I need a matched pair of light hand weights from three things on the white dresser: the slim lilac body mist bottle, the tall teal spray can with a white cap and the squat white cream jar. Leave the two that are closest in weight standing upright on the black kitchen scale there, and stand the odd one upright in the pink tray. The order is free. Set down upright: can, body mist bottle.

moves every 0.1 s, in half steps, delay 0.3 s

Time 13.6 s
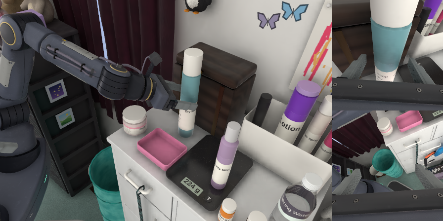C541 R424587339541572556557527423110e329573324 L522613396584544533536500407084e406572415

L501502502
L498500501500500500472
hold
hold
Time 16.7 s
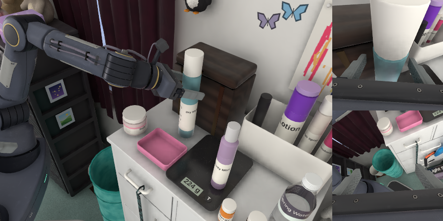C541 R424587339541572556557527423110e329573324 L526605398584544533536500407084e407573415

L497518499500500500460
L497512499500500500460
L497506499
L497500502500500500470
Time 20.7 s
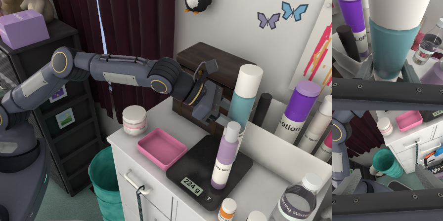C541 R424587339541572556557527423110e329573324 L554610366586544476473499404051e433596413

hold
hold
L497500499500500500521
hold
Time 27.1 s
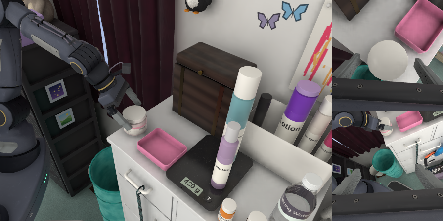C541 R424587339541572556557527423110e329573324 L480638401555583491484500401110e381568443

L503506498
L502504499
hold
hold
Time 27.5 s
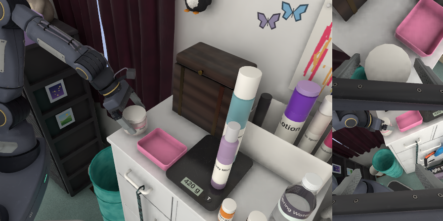C541 R424587339541572556557527423110e329573324 L483642401555583491484500401110e385569443

L497498499
hold
hold
hold
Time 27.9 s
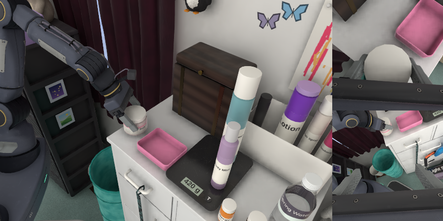C541 R424587339541572556557527423110e329573324 L483642401555583491484500401078e386569442

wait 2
L497488499
L497474499
L497456499
L497448499
L497452499
L499462498
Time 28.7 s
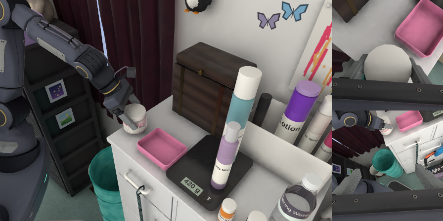C541 R424587339541572556557527423110e329573324 L483639401555583491483500401078e385569442

L497478499
hold
hold
hold
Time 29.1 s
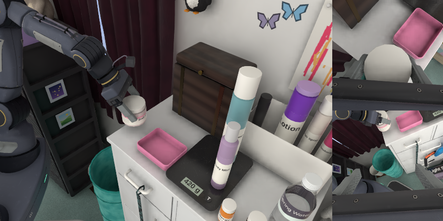C541 R424587339541572556557527423110e329573324 L483631401555583491484500401078e383568443

hold
hold
L498498501
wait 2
L497498499
hold
L499498498
L507496492
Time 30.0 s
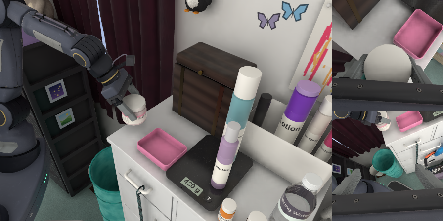C541 R424587339541572556557527423110e329573324 L483631401555583491484500401078e383568443

L518496483502502499500
L532494472
L545492462500504500500
L559488450500504500500
L569488444500506500500
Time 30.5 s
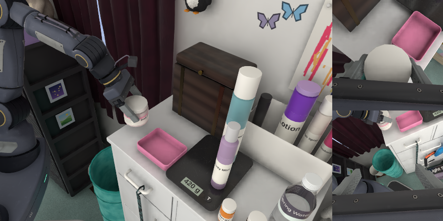C541 R424587339541572556557527423110e329573324 L486631399555583491483501401078e385569442

L576486436499506498500e588532465
L579484436499506498500e586536460
L578484435499506498500
L579486432499506498500
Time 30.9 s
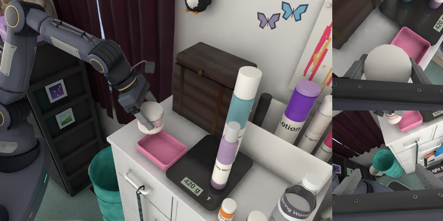C541 R424587339541572556557527423110e329573324 L497629390554583489480500402078e399572437

L578494435499506498500
L579502436
L575514441501504497500
L566524446501506497500
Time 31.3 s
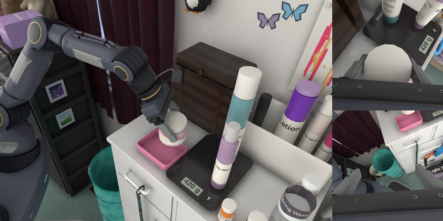C541 R424587339541572556557527423110e329573324 L516627375554583486475500403078e416580427

L548530463
L529532479499502498500
L511526491
L502518499
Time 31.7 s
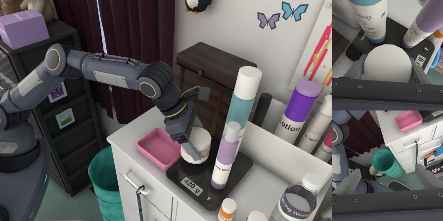C541 R424587338541572556557527423110e329573324 L531631363553583485472501404078e431593411

L497512502
L497508502
hold
L498502501
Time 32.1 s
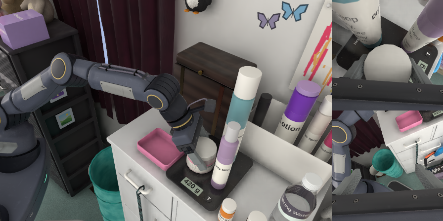C541 R424587339541572556557527423110e329573324 L534637360554583484471500404078e434598408

hold
hold
L498496501500500500500
hold
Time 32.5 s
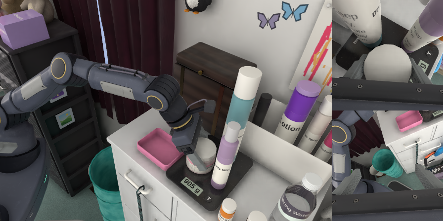C541 R424587339541572556557527423110e329573324 L533638361554583484471500404078e434598408

hold
hold
L496498500500500500516
L496500500
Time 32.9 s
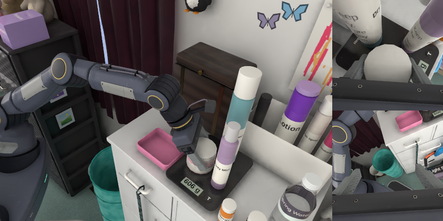C541 R424587339541572556557527423110e329573324 L534638361553583484471500404078e434598408

hold
L498500501
hold
L498500501
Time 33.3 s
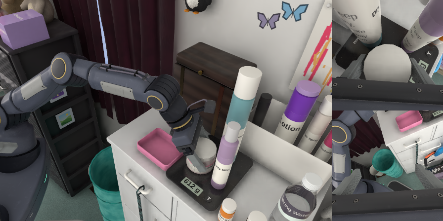C541 R424587339541572556557527423110e329573324 L533638360553583484471500404092e434598408

hold
hold
hold
hold
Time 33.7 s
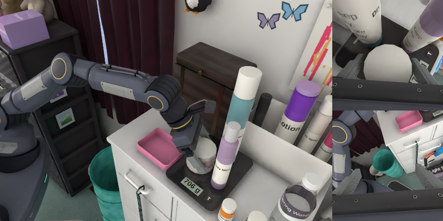C541 R424587339541572556557527423110e329573324 L534638361553583484471500404094e434598408

hold
L497498502
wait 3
L497498499500500500475
hold
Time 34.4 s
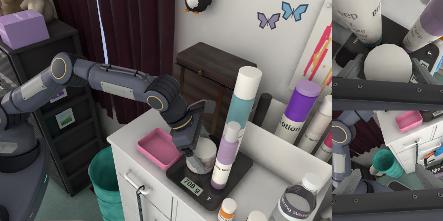C541 R424587339541572556557527423110e329573324 L533638361553583484471500404094e434598408

hold
L497498502
hold
hold
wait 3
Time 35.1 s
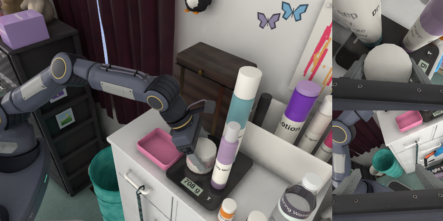C541 R424587339541572556557527423110e329573324 L533638361553583484471500404078e434598408

hold
hold
hold
L498490501
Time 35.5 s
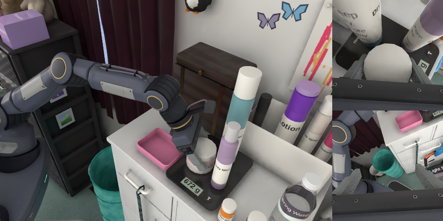C541 R424587339541572556557527423110e329573324 L533638361553583484471500404078e434598408

L498480501
L497466499
L496458500
L496460500
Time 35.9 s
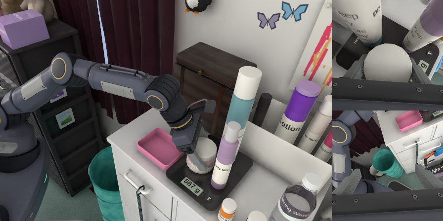C541 R424587339541572556557527423110e329573324 L534637361553583484471500404078e434598408

L497468502
hold
hold
hold
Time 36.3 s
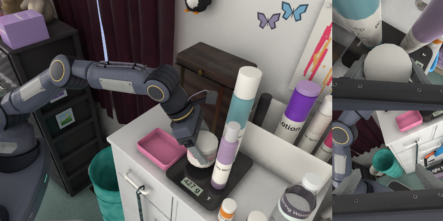C541 R424587339541572556557527423110e329573324 L533630361553583484471500404078e434599405

L497496502
hold
L491494505501496497500
L484492509501492497500
L474488515500486500500
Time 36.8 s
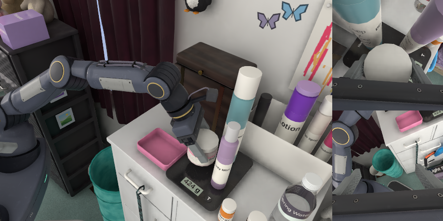C541 R424587339541572556557527423110e329573324 L533629361553583484471500404078e434599405

L464486518498482501500
L452486525500476500500
L440484532500472500500
L431484537500470500500
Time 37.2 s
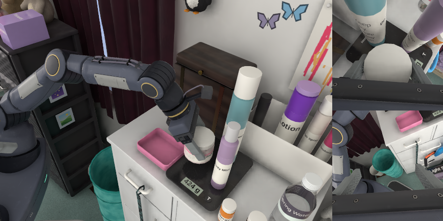C541 R424587339541572556557527423110e329573324 L530628363555583488478500402078e431595407

L424488541500468500500
L428500539500468500500
L440512532501470502500
L456520523501474502500
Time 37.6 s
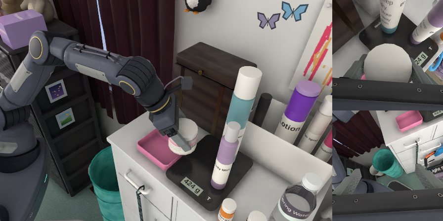C541 R424587339541572556557528423110e329573324 L518626369556583499498500400078e422584413

L471522514500478500500
L482520508500486500500
L489516504500492500500
L492508502
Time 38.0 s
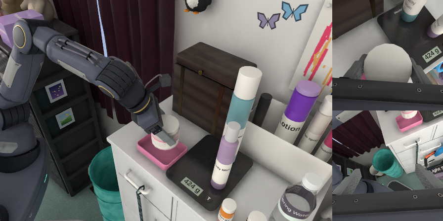C541 R424587339541572556557527423110e329573324 L507629375555583511518500402078e412576415

hold
hold
hold
L498506501
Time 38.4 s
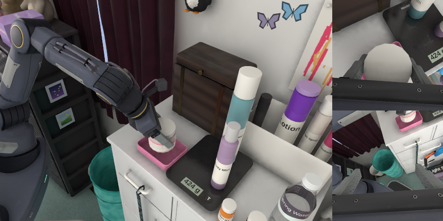C541 R424587339541572556557527423110e329573324 L506632376555583514524500403078e411576415

L498518501500498500500
L498524501
L498524501
L496522500
L496520500
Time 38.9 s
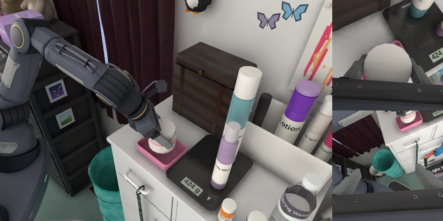C541 R424587339541572556557527423110e329573324 L506633376555583514524500403078e411576415

L496514500
L498512501e508504507
L498508501e508504507
L498506501e504504502
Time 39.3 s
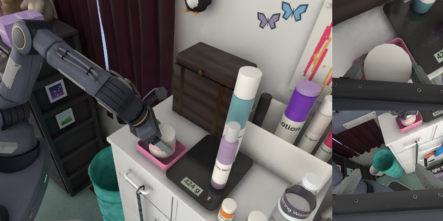C541 R424587339541572556557527423110e329573324 L506639376554583514525500403078e412576414

hold
R497498499
L497500499500500500500
hold
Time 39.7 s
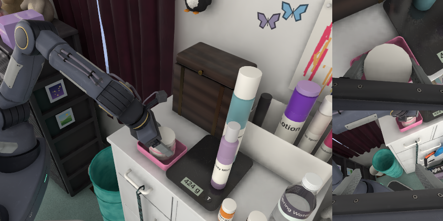C541 R424587339541572556557527423110e329573324 L506641376554583514525500403078e413577415

L497496499
hold
hold
hold
L498498501500500500516
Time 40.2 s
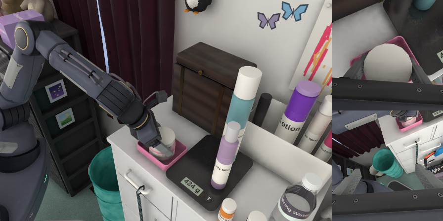C541 R424587339541572556557527423110e329573324 L506642376554583514525500403078e413577415

hold
L497500502
hold
hold
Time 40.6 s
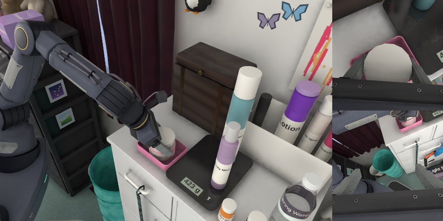C541 R424587338541572556557527423110e329573324 L506641376554583514525500403078e413577415

hold
hold
hold
L490486499
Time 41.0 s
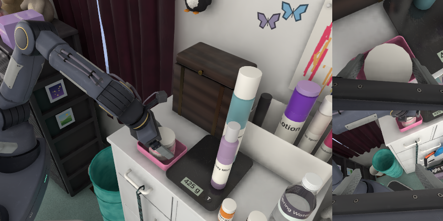C541 R424587338541572556557527423110e329573324 L506642376554583514525500403094e413577415

L482472497
L467452491
L457438490
L449424488
